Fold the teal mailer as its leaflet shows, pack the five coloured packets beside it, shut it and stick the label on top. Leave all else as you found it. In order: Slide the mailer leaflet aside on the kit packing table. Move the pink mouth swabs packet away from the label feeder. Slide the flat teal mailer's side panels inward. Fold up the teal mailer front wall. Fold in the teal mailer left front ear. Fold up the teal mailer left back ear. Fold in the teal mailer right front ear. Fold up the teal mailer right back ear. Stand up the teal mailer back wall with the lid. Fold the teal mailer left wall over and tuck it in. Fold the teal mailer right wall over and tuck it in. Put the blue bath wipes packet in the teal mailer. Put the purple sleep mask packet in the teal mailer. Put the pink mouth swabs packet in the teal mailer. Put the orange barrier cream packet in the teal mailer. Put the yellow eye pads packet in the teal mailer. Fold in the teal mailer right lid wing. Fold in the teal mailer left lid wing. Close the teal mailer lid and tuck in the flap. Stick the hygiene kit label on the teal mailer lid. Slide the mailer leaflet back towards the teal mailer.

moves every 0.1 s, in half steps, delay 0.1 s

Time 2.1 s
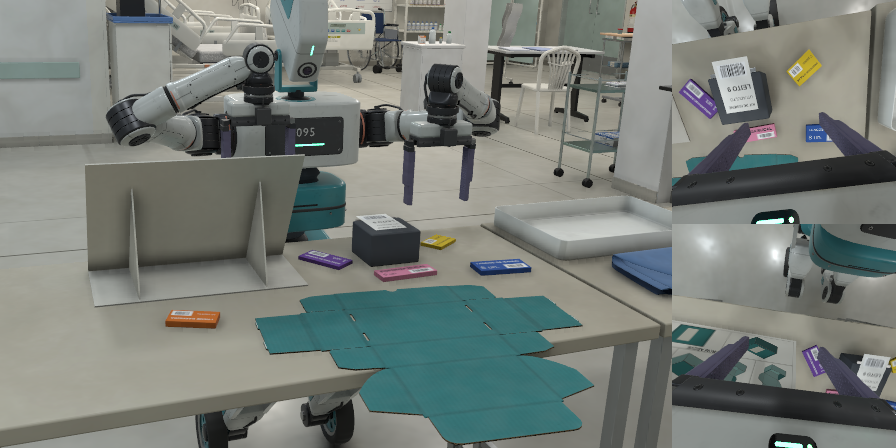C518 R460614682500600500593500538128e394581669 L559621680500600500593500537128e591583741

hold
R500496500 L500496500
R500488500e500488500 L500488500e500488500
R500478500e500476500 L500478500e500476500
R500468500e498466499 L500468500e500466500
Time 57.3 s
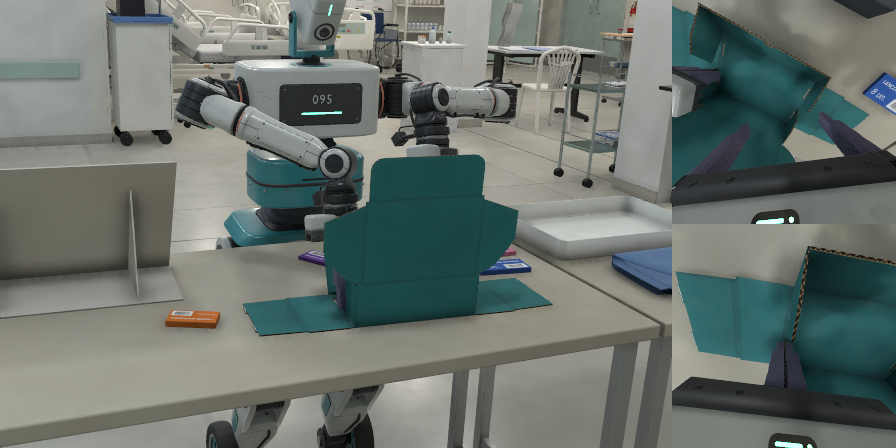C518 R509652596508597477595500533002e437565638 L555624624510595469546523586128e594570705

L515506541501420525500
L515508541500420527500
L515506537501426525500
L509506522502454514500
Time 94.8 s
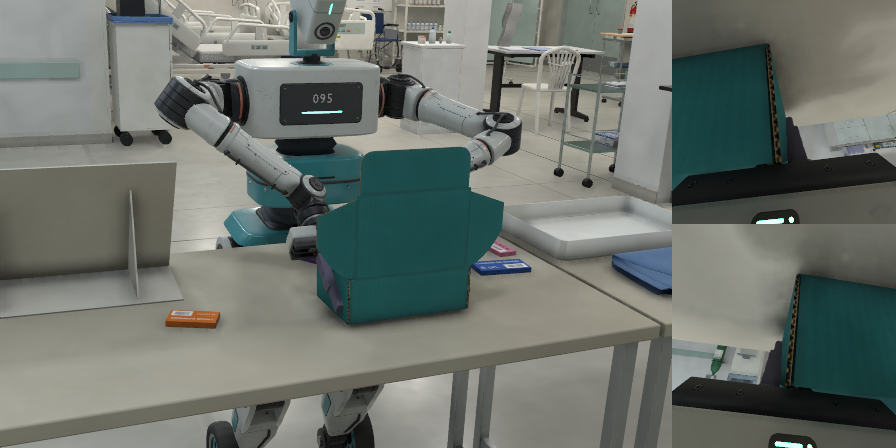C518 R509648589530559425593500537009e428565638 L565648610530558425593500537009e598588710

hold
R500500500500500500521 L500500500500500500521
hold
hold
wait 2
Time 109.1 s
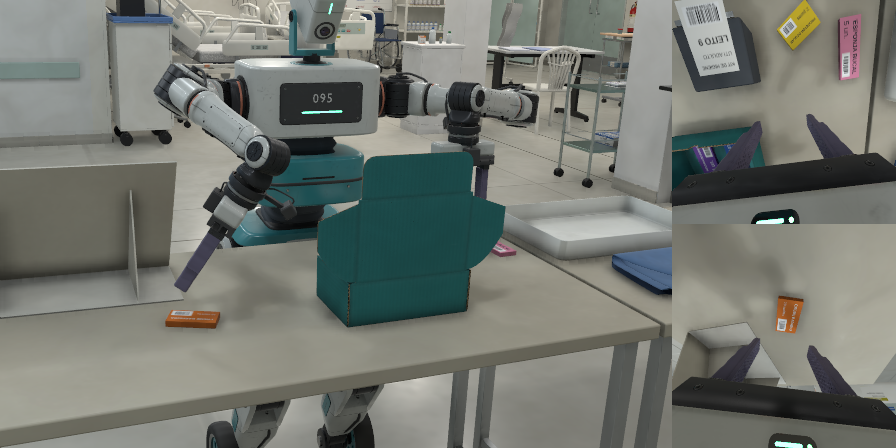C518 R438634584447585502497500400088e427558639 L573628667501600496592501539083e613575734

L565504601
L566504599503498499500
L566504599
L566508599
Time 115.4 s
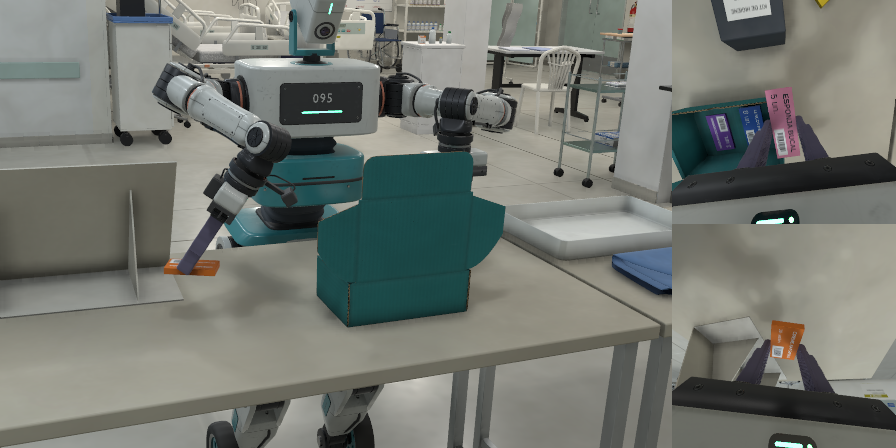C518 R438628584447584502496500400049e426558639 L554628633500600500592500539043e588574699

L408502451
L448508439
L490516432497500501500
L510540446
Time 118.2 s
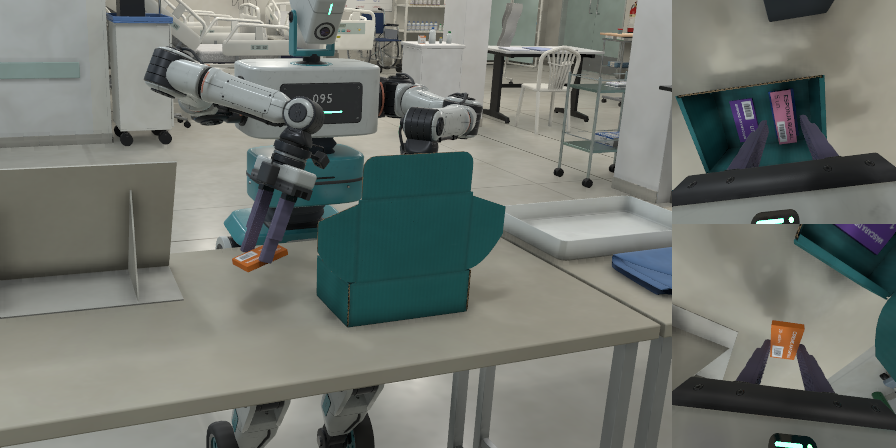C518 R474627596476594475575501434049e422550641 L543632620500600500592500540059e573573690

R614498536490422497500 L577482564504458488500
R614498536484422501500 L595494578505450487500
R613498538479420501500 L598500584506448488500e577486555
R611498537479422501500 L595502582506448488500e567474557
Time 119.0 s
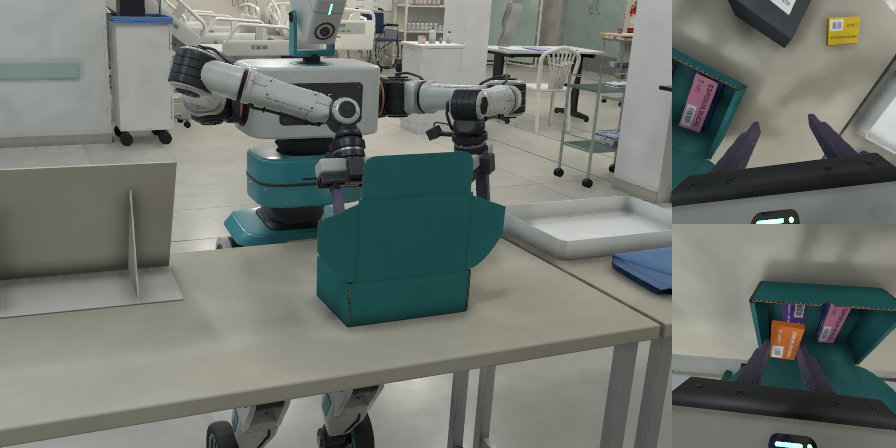C518 R520628608519585451593501536049e436552641 L581628653516598512541482589089e602565715

R506582483 L589498580507448486500e538490562
R501586494 L587498581506450485500e532482561
R498570499 L575500581506450485500e527482561
R497546501498500499515 L554498579504450484500e522488554
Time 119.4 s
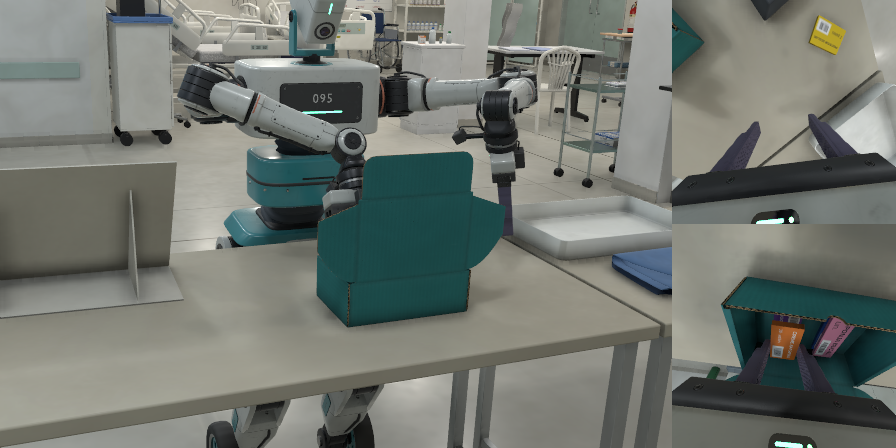C518 R522645606519585452593500538049e439561639 L600628671519596522502477597089e610562729

R497522501 L508498576503450481500e513482540
L463498571500452478500e502468526
L430498570499454475500e495468509
L411498569499454475500e490472493
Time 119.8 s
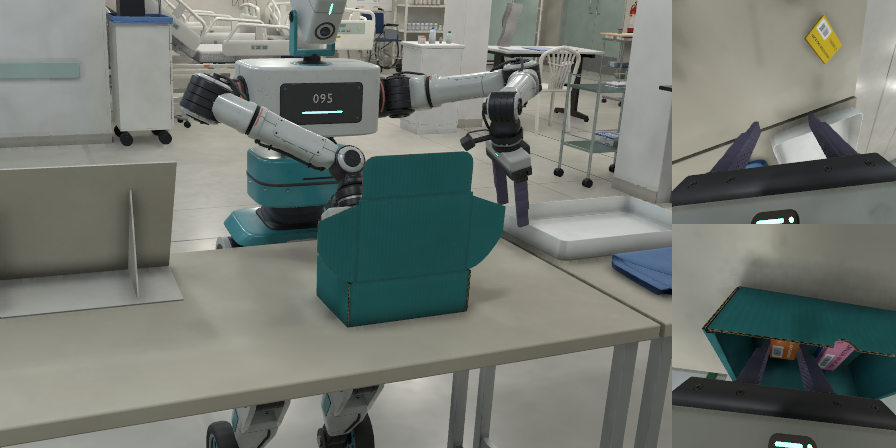C518 R521650606520585451593500538059e439563639 L599628687524592530463480591089e611556736

R500488500 L404498570499452475500
R500474500 L401498570499452475500e478468468
R498452504 L399502570498454477500e467458458
R495434509 L405510566498456477500e466468453
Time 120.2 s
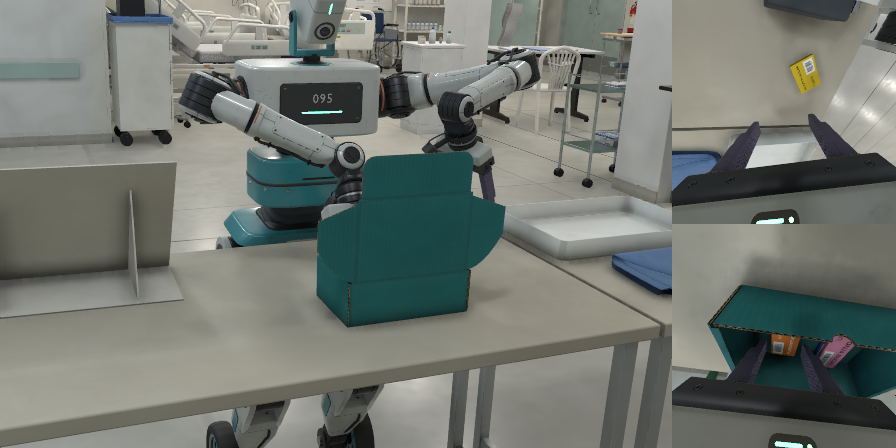C518 R521645606520585451593500538064e438559639 L578627702529588538431492572089e607549730

R495426513 L434530545499468484500e474494455
R493428510503506499484 L466544523501484494500
R478436491516528486500 L486534509502494501500
R463444472530552473500
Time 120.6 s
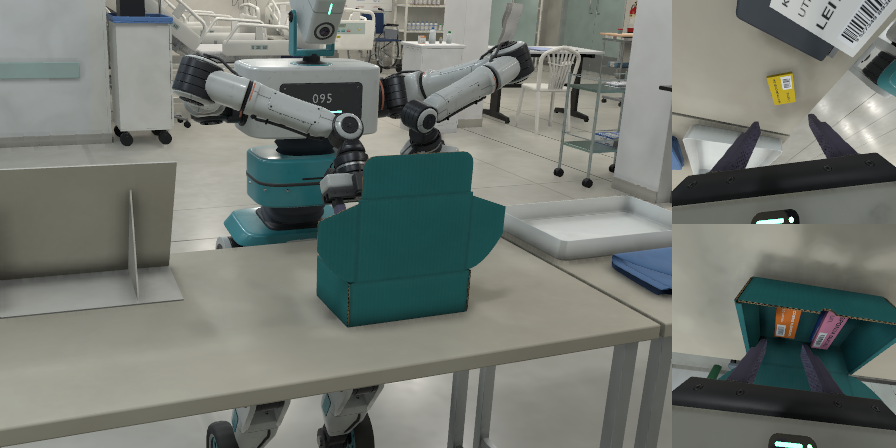C518 R520630608520585452594498534064e432552641 L567634711531584544418501557089e603550722

R453448460536564465500e445494501
R456450459536566465500
R458448460535566466500 L498500499
R455448461536568469500
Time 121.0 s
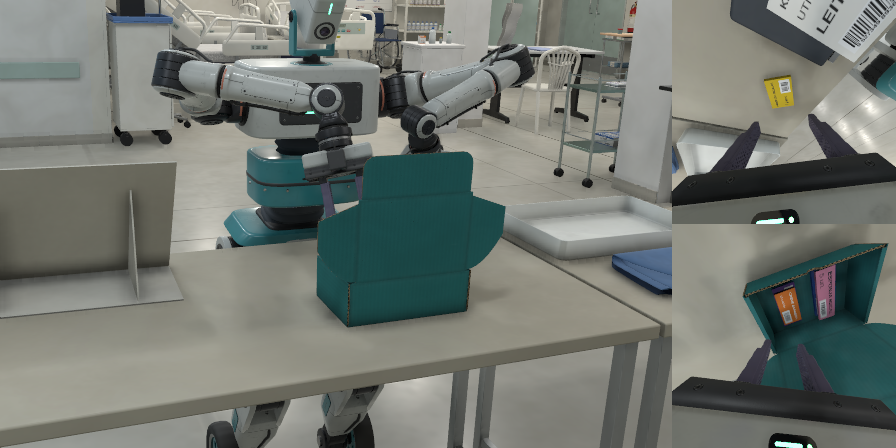C518 R510618600523591466594470483048e421552641 L567635711530585544418500557089e603550722

R455448461537568472500
R456448459539568477500
R456448459540568480500
R458448460541570481500
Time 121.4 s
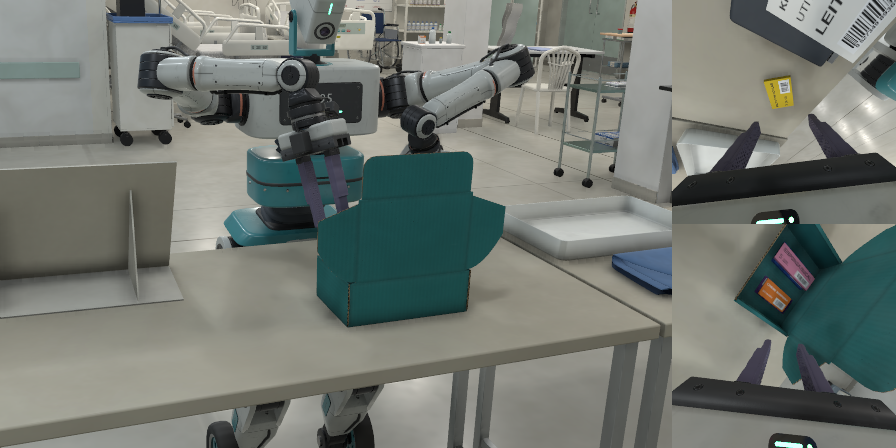C518 R500607591527594480564467431048e417551642 L566634711530585544418500557089e603550722

R460454459543572482500
R471464456543574482500
R492488458540566487500
R514512460534556491500
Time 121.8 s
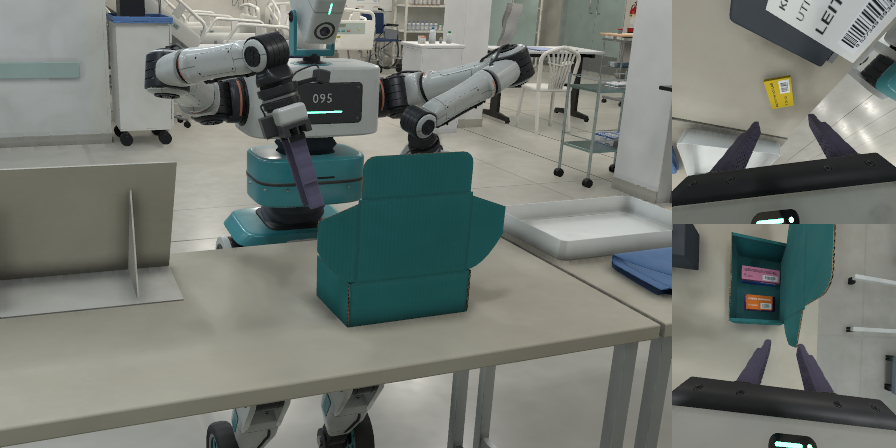C518 R493597582534594495513490401048e426552641 L566634711530585544418500557089e603550722

R516518472522536496500
R506508488507516499500
hold
hold
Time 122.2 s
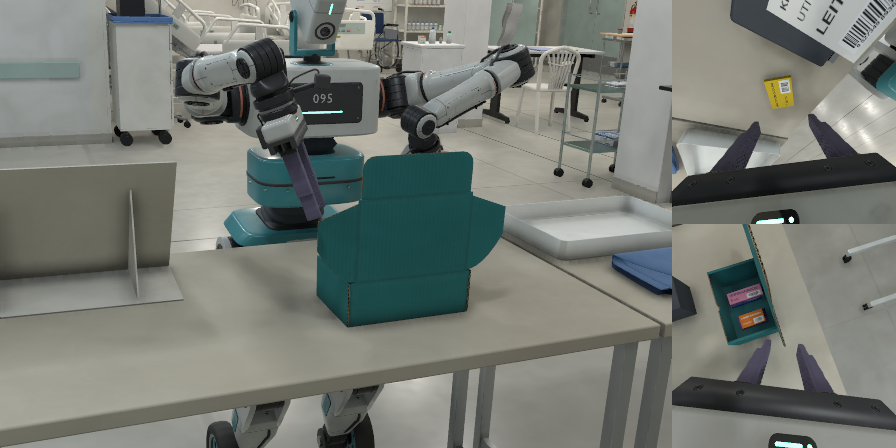C518 R496600578536593501491505401048e434554640 L566635711530585544418500557089e603550722

hold
hold
R500500500 L500532500
L502562501
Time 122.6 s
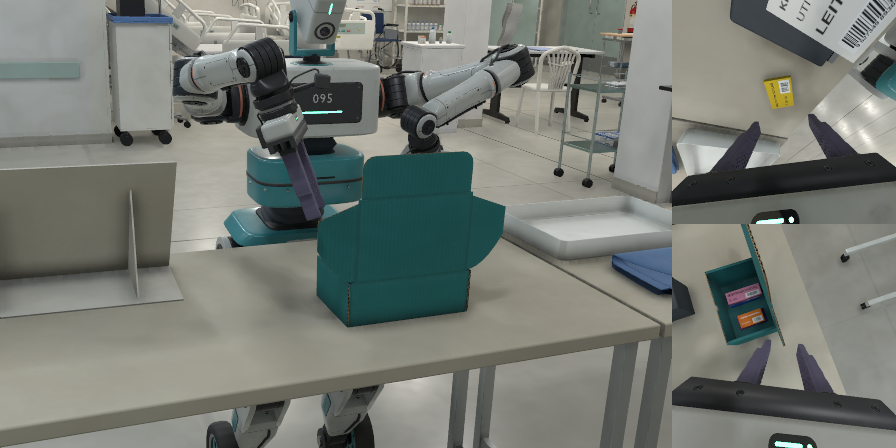C518 R495600577536593500491504400048e434554640 L566635711530585544418500557089e603551721

L503572499500498500500
L501564498
L500550500
L500536500
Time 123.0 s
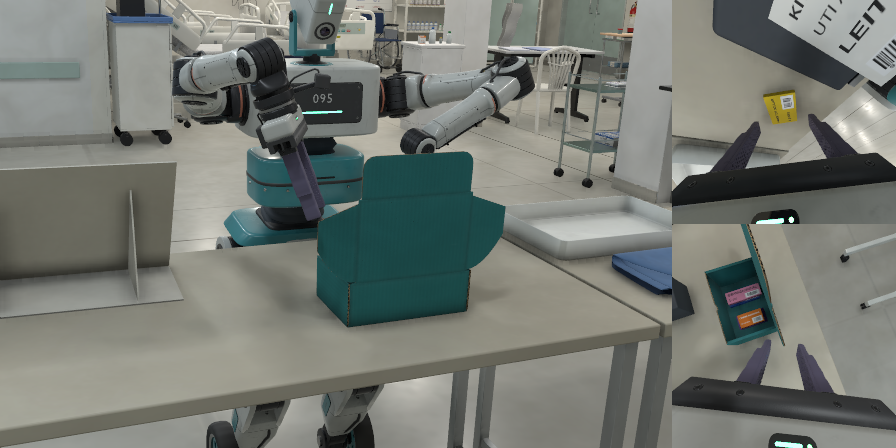C518 R495600577536593500491503400048e434554640 L567650711529584545417499556089e603559717

L500520500
hold
hold
L500498500498500499460
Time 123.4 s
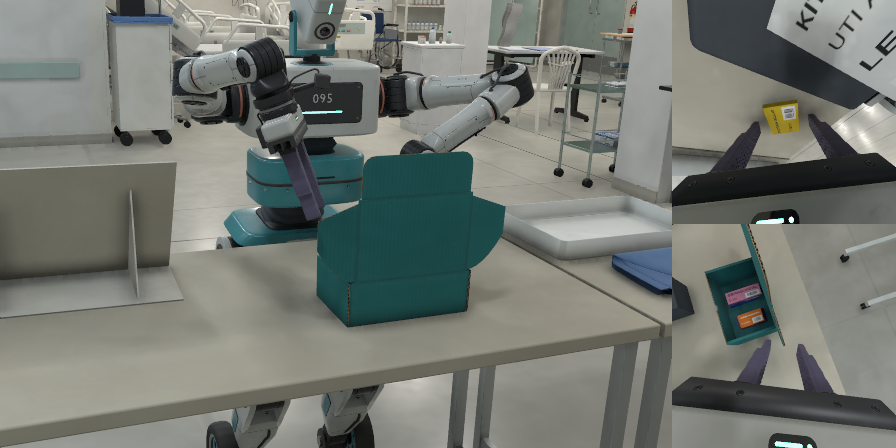C518 R495600577536593500491504400048e434554640 L567653711529585544417500556089e603561717

L500500500498500499460
L500500500500500500460e496494498
L500500500502500501463
L501498498500500500500
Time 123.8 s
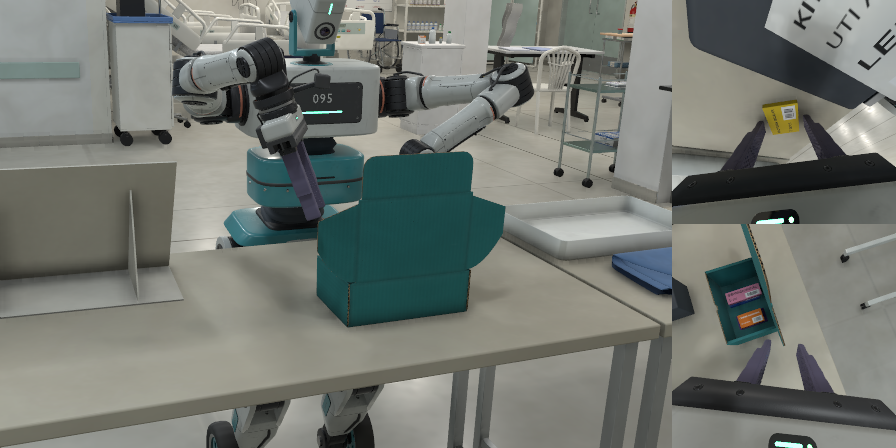C518 R495600577536593500491504400048e434554640 L567653711530585544417500556055e602560716

L500500500
hold
hold
hold
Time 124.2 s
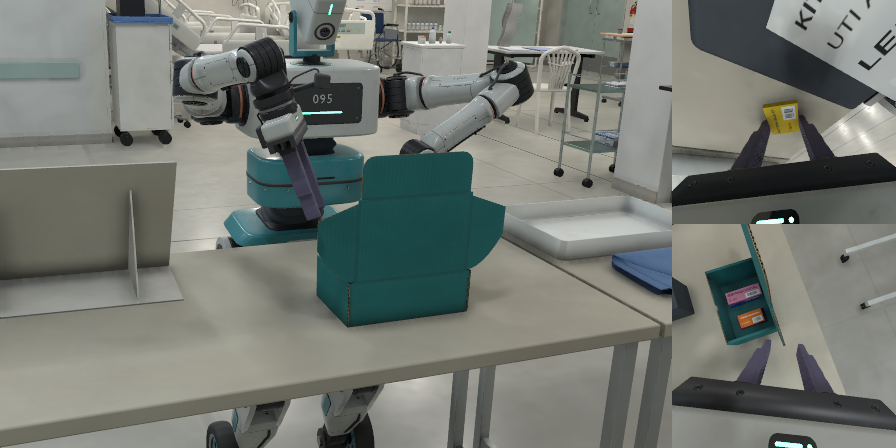C518 R495600577536593500491504400048e434554640 L567653711530585544417500556053e602560716

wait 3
L500494500
L500468500
L500438500
L500424500
L500424500
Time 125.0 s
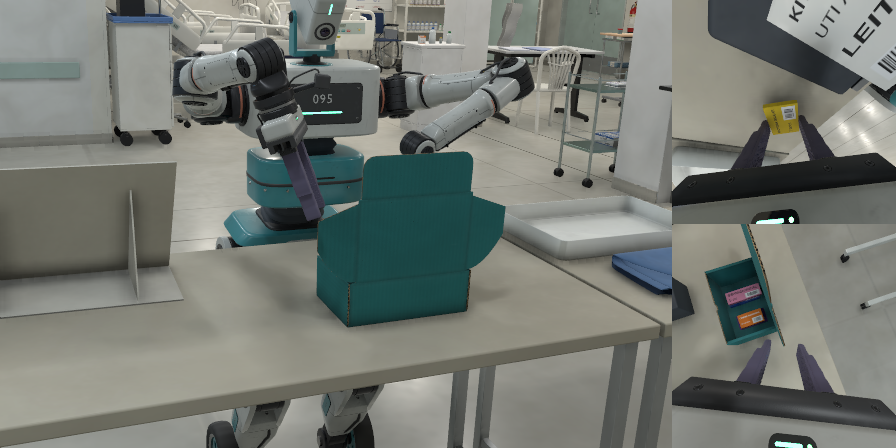C518 R495600577536593500491504400048e434554640 L567644711530585543417500556053e603554720

L500424500
L500430500e495462518
L500456500
hold
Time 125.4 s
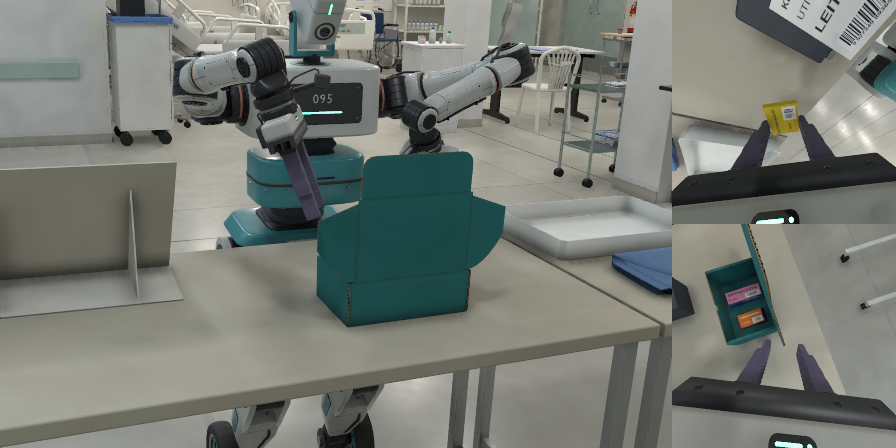C518 R495600577536593500491504400048e434554640 L567629711530585543417500556053e603547725

hold
hold
L492494460496528507500
L482488417493556514500
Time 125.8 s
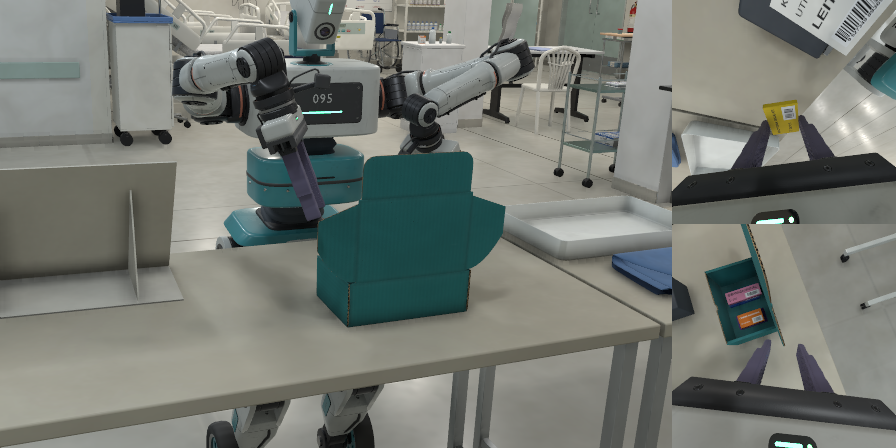C518 R495600577536593500491504400048e434554640 L567628710530585543418500558053e602547723

L473490390490572520500
L469500381489580521500e475500465
L468504378489584521500e480504469
L466502377489584521500e485510477
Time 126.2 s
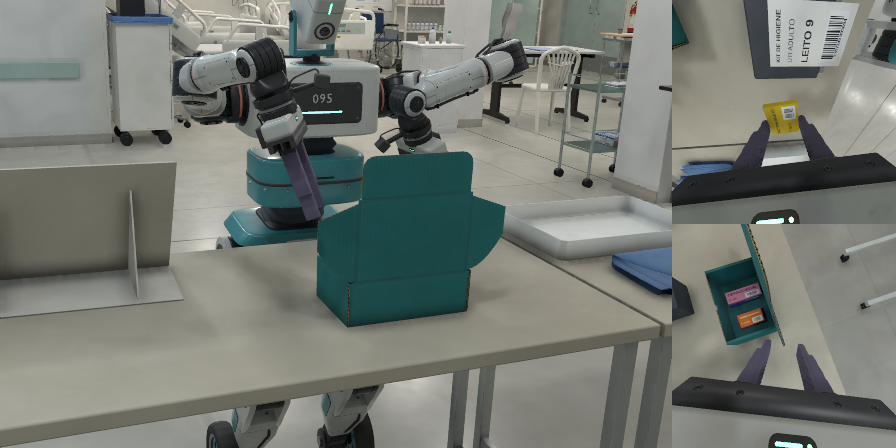C518 R495600577536593500491503400048e434554640 L561627686535592519462495592053e596547715

L466502377490582515500e485512477
L468502378487582507500e479512471
L468500378486582497500e474508468
L470498379486582488500e468506466
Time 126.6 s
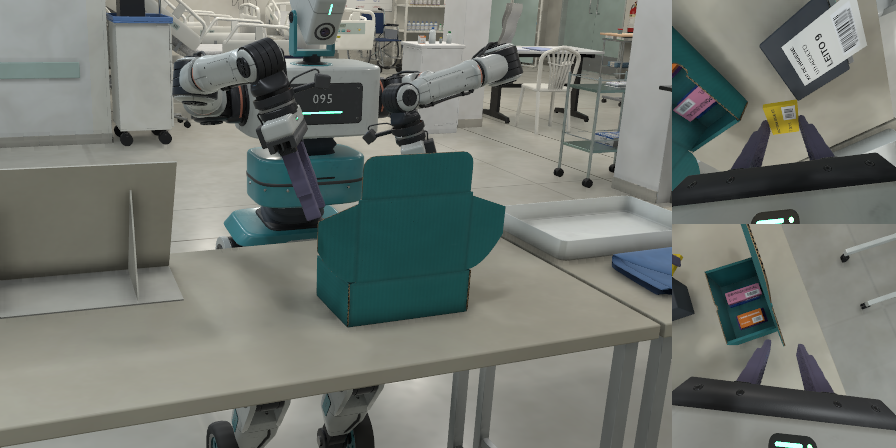C518 R495600577536593500491504400048e434554640 L553627659530595492523501597053e591549708

L468498378486582484500e469506468
L466498377484582483500e475510474
L467498375482582482500e480512478
L470502379484578483500e483518480
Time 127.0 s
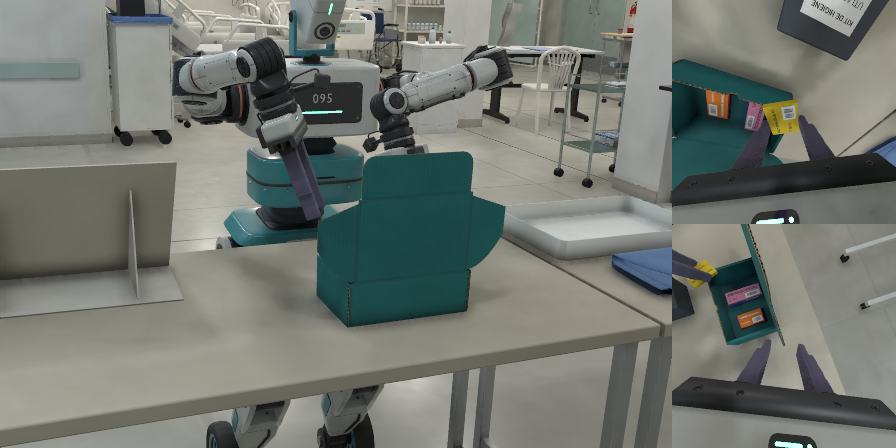C518 R495600577536593500491503400048e434554640 L546627633527590465575503566053e585551702

L484520404488554489500e490526484
L502544436492526494500
L508570468
L504584488
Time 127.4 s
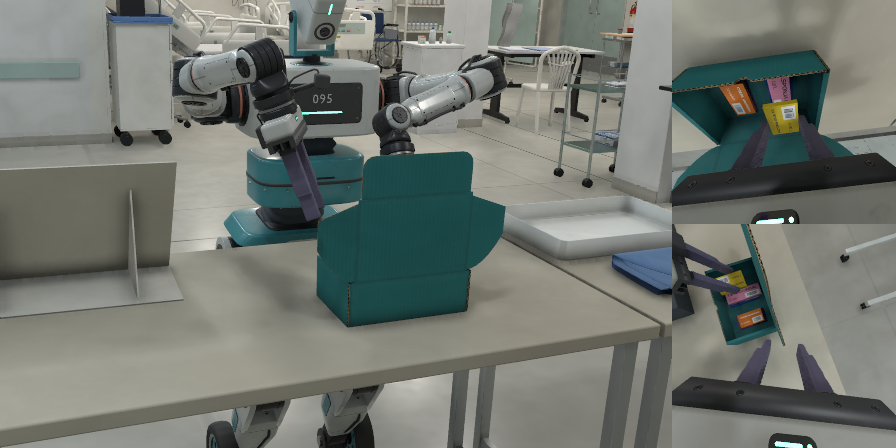C518 R495600577536593500491504400048e434554640 L544633615520585451593499537053e583558698

L501574498499500502500
L500552500499500502515
L501526503
hold
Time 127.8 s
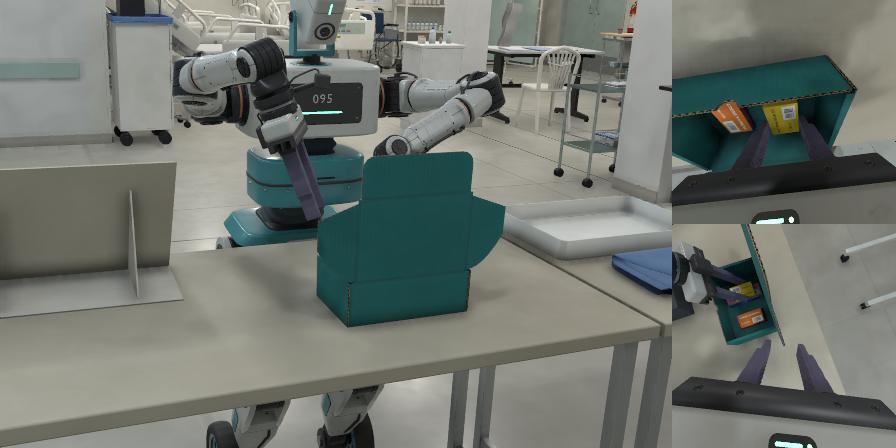C518 R495600577536593500491503400048e434554640 L544647614520585451593500537053e582564696

hold
hold
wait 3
L500498500
L500488500
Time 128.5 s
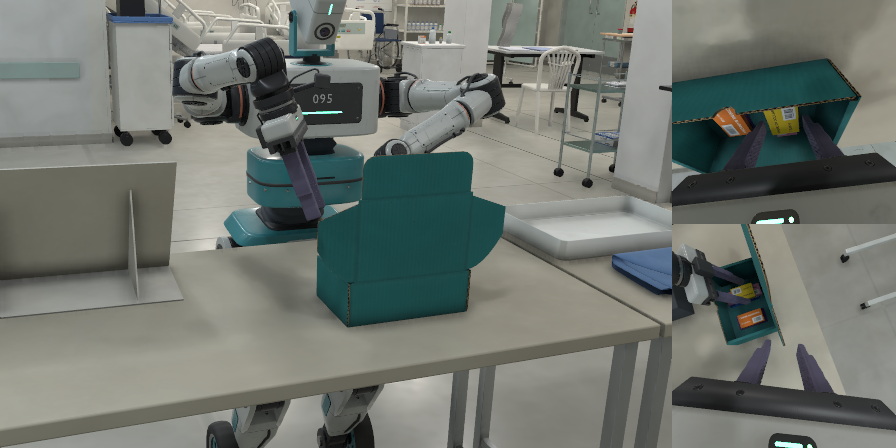C518 R495600577536593500491504400048e434554640 L544647614520585451593500537068e582564696

L500476500
L498458504
L495442509
L495436513
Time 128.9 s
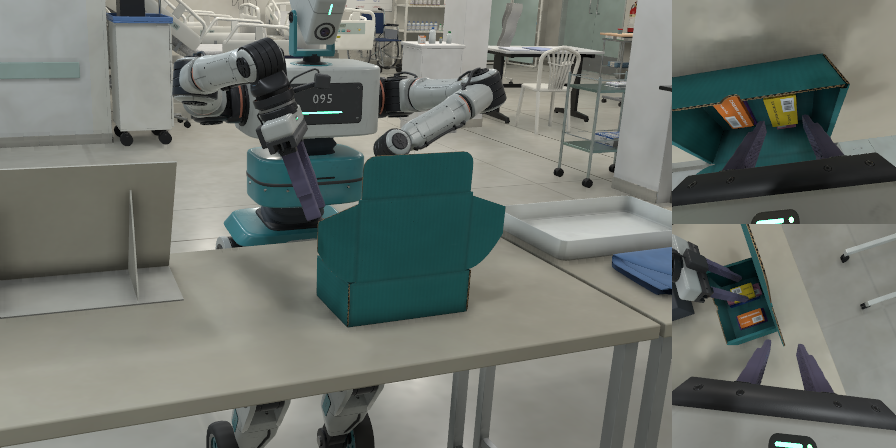C518 R495600577536593500491504400048e434554640 L544638615520585451593500537068e583560698

L493434510499496502532
L482418495491476513500
L470400480481452528500
L465392473475442535500
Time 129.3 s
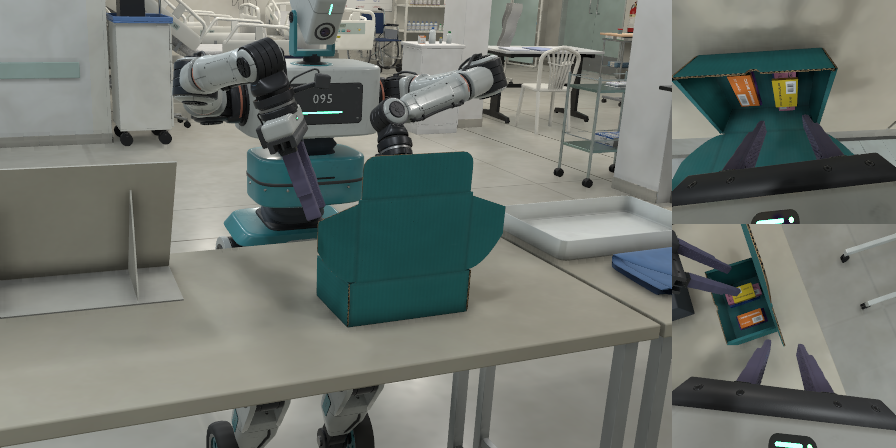C518 R495600577536593500491504400048e434554640 L540620615520583448584513553069e582552699

L464390470475440535500e462460492
L464392470475442535500e455458491
L464392470475444536500
L464392470474444538500
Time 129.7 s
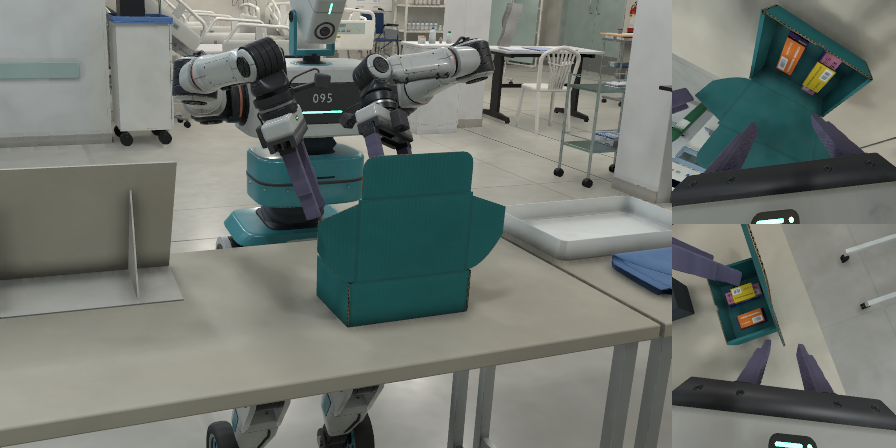C518 R495600577536593500491503400048e434554640 L532596608522579442546544577100e573544697

L465394471473444540500
L469410468473446540500
L480436465474448538500
L494486459475454535500
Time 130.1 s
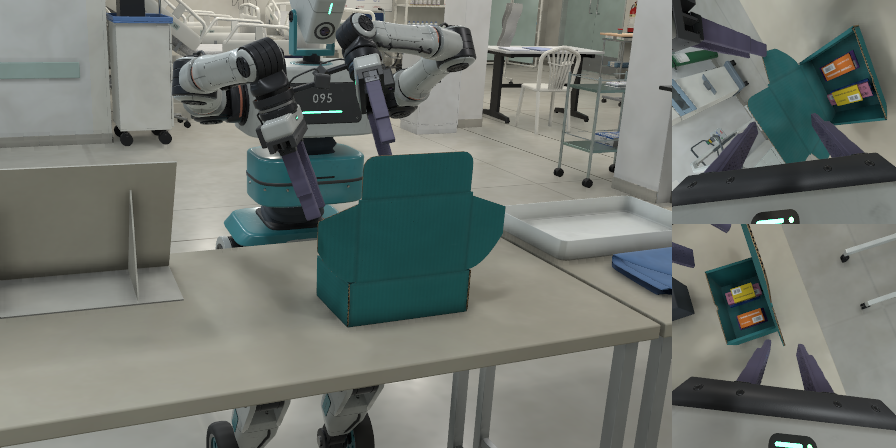C518 R495600577536593500491503400048e434554640 L525577601525574437496565576100e562539695

L509526457478462529500
L510530471486478518500
L505512491
hold
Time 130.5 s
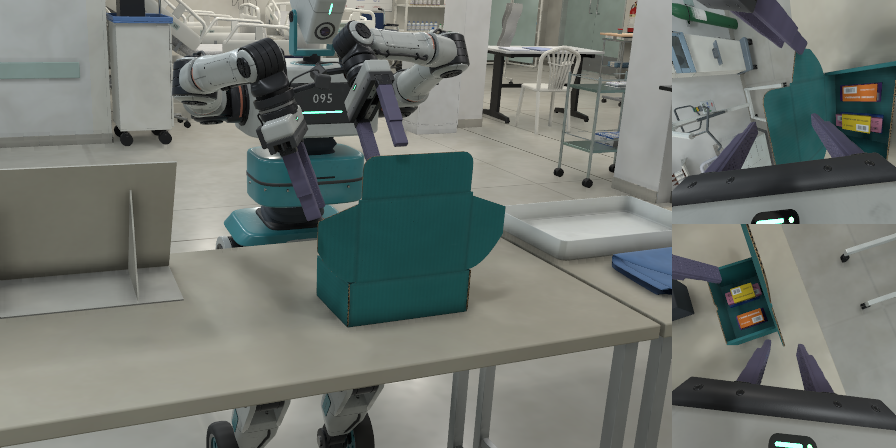C518 R495600577536593500491504400048e434554640 L527581595526571435473570566100e561542693

L500500500
R503506499500500500496
R508526502496498498500
R517548506495498497488 L501502498
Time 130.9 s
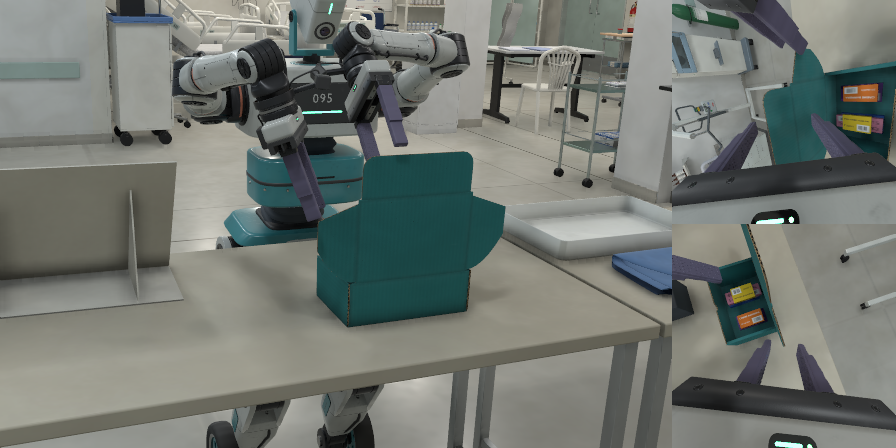C518 R496602577536593499492502400048e432555640 L527581595526571435474571566100e561542693

R521558504496500498500 L504516493500498500500
R521552502498500499460 L508530488
R511530514498500499460 L506532492
R500510531500500500464e462490503 L501524498
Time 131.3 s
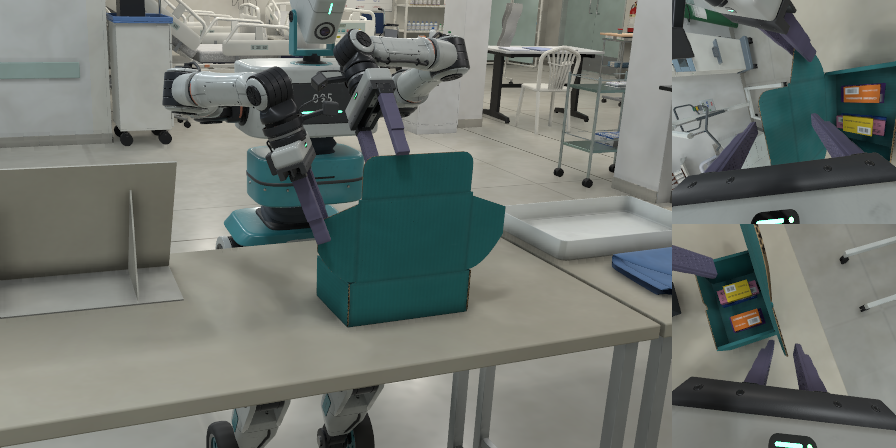C518 R500613579537593497492500400015e428559639 L528586594527571435473570566100e561545692

R496498534e463488506 L498510504
R496498525e473492504 L499506506
R500498513 L494506515
L487510534
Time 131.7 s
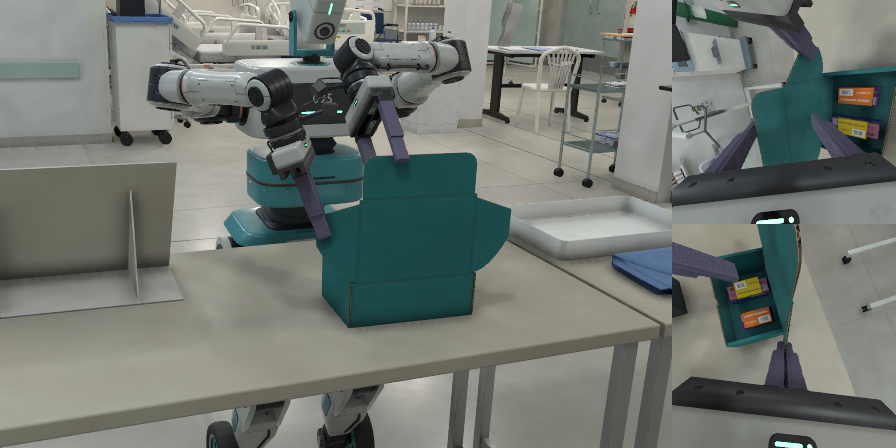C518 R499613585537593498492501400002e422557640 L527588595527571435473571565100e562545692

R499498502 L477522553
L472536564
L472554560
L477566549
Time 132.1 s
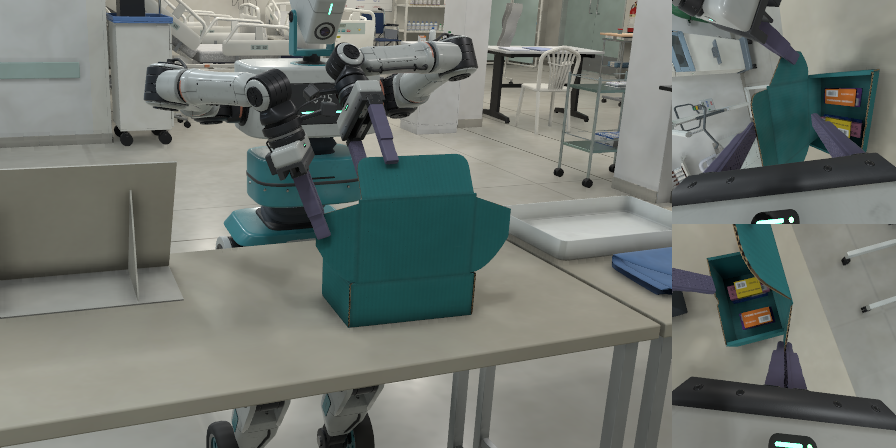C518 R499613585537593497492500400002e421557640 L522594607527570434473572564101e566545694

L486574531
L492578512
L499574493
L506564483
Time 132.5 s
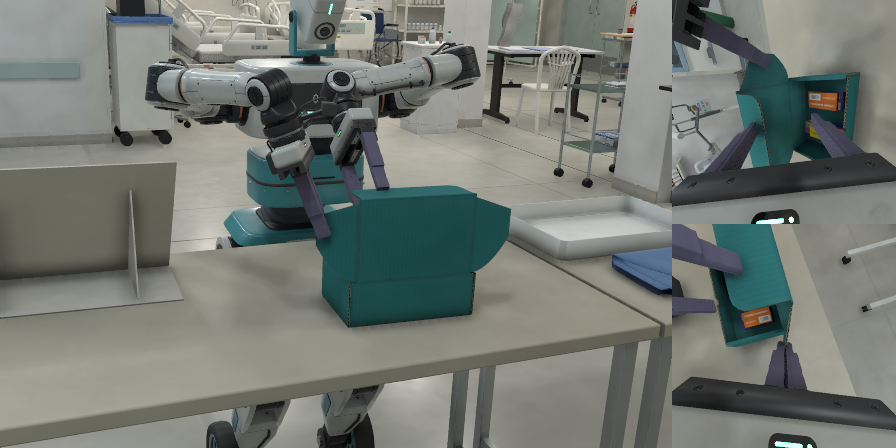C518 R499613585537593497492500400002e421557640 L521609610527570434473571565100e567550692

L508546480
L507532481
L505518489
L501508498
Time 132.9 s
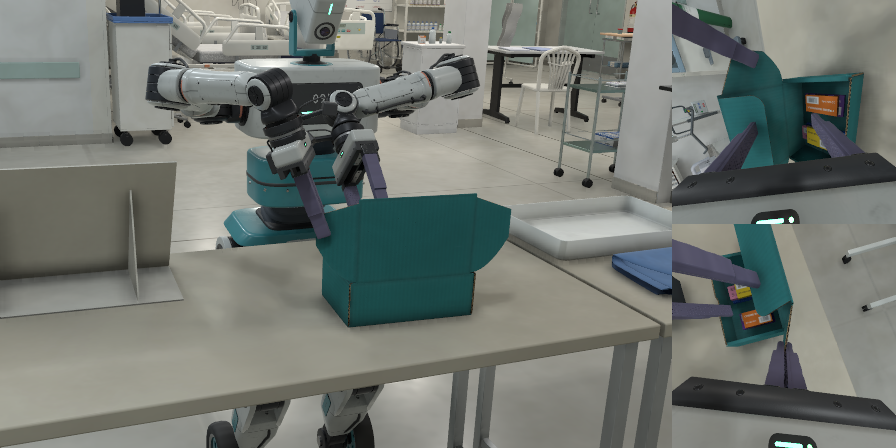C518 R499613585537593498492501400002e421557640 L522615607527570434473571565100e567554690

L494488515
L487464534e499468511
L479422554
L479394568504500502460
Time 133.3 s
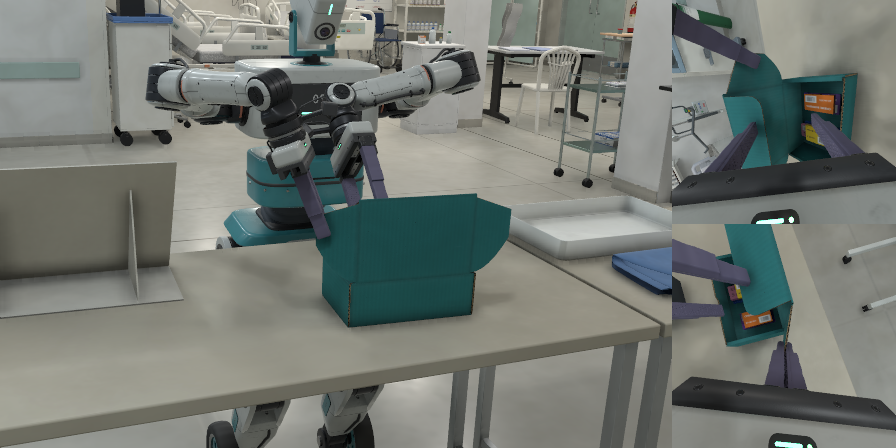C518 R499612585537593498492501400002e422557640 L519606613527570434473571565100e567548693

L511408571508500511460
L550442564515502519460
R500502500496502498500 L584470547519502523460
R501502503493502496500 L598488528519502525460
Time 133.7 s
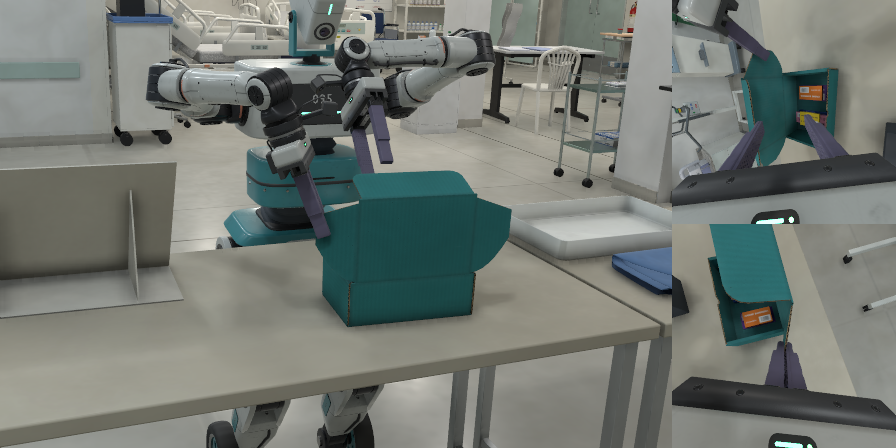C518 R499613585537593497492500400002e421557640 L528592627517579441466561571057e582543704

R497502505491500495500 L605502509519502525500
R497502505491500495500 L611508499519502525500
R497502505491500495500 L613512495519502523500
R497500505493500496500 L610512496519502523500
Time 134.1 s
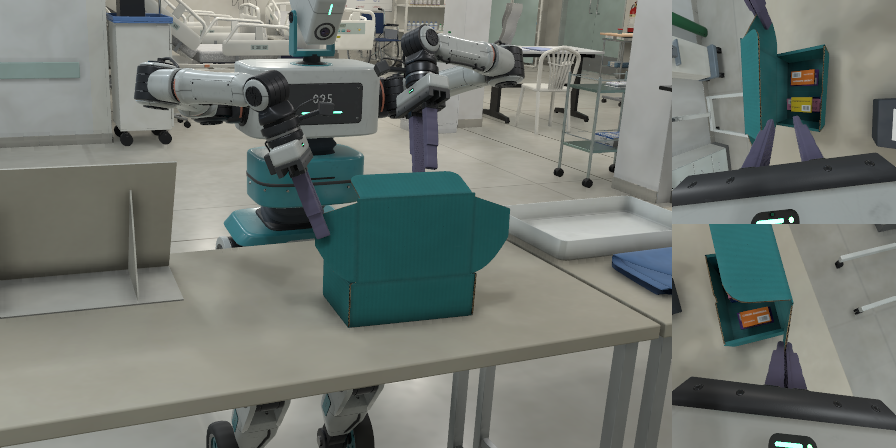C518 R499613586539591490492493401002e414557641 L552593628500588452458543580035e599552716

R498500504 L608510495519502523500
R500500500499500497500 L607510492517502524500
R500500500 L596514484516502522500
L577518472516502522500
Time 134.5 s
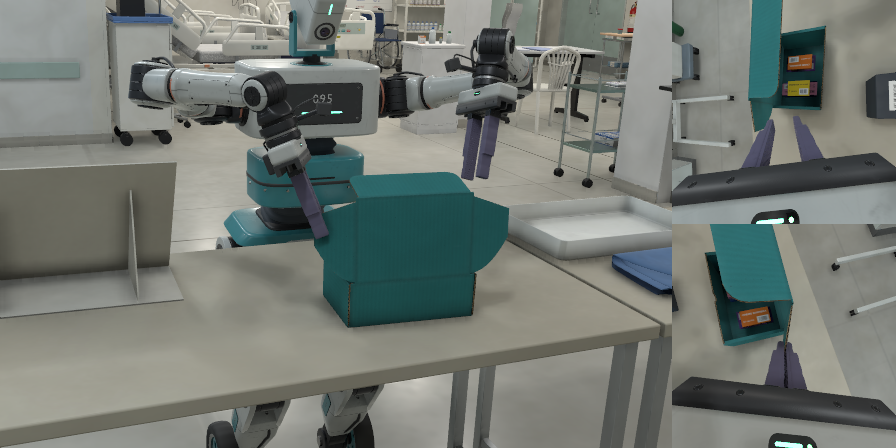C518 R498613587540591489492492401002e413557641 L575595626482592465453523585035e603558719

L547520457513502518500
L525524448511502513500
L510520454509502509500
L504510475
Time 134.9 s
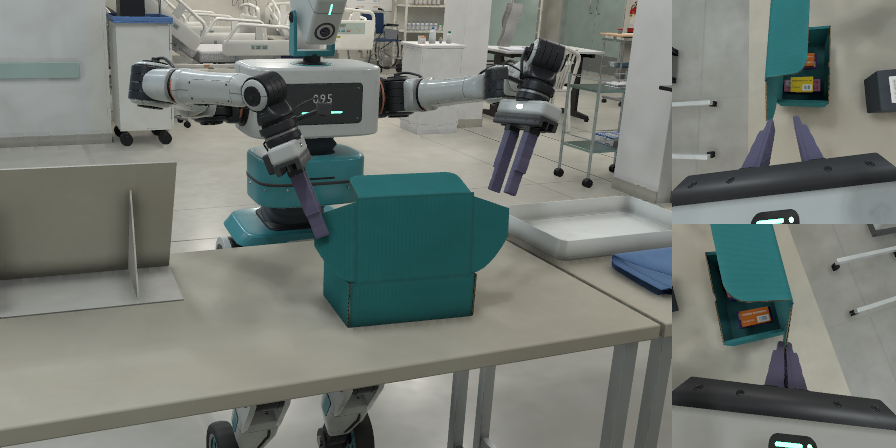C518 R498613587540591489492492401002e413557641 L582600616470592474453509588035e593560705

hold
hold
hold
hold
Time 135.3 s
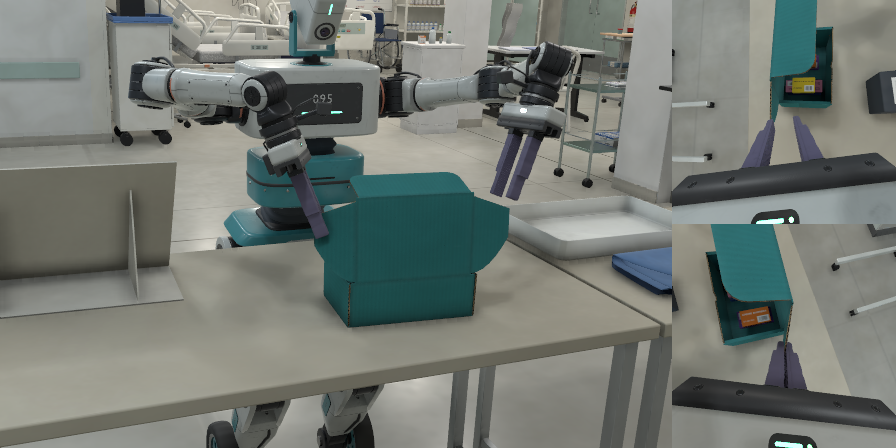C518 R498613587540591489492492401002e413557641 L582600616470592474453509588035e592560704

L502526470497480501506
L502550445495464504500
L495560453498472504500
L489550474499490502464
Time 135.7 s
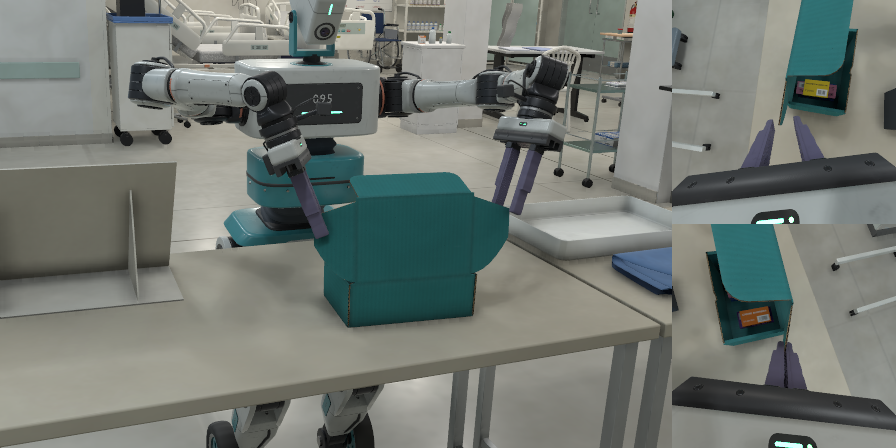C518 R498613587540591489492492401002e413557641 L582609608473591468438509578041e590564702

L485532499
L485512517
L488502523
L490502520
